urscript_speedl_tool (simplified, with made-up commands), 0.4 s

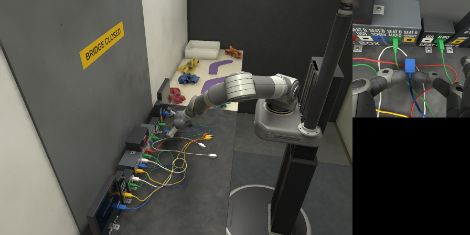R -70 962 1226, -55 79 27, 31 -11 94, 13, tips 0 -21 159, 30 104 172, 0 15 160, -30 103 172. Camera 1047, -2 58 82, 100 3 0

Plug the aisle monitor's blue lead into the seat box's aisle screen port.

speedl(in_tool([0.010, -0.164, 0.070, 0.03, 0.39, 0.02]), a=5)
rq_move(255)
set_thumb([0.000, 0.005, -0.004])
set_index([0.000, -0.007, 0.002])
set_middle([0.000, -0.005, -0.005])
set_ring([0.000, -0.007, 0.002])
